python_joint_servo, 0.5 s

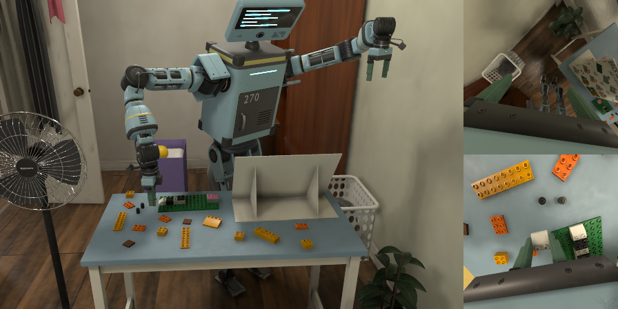R joints 58 105 -99 99 94 -38 -58, 157 -641 70, 0 0 -100, -77 64 0, 31. L joints 122 35 -81 68 98 -115 36, 530 282 513, 0 0 -100, 0 -100 0, 110. Torso joints 500. Base. Camera 1421 -1270 828, -71 59 -38, 64 77 0
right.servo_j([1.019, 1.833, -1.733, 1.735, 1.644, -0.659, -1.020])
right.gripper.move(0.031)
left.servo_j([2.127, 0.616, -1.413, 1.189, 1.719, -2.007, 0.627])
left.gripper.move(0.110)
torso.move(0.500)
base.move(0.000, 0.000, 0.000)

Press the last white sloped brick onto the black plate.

right.servo_j([0.997, 1.891, -1.713, 2.147, 1.209, -0.711, -0.553])
right.gripper.move(0.000)
left.servo_j([2.122, 0.615, -1.414, 1.187, 1.718, -2.005, 0.626])
torso.move(0.501)
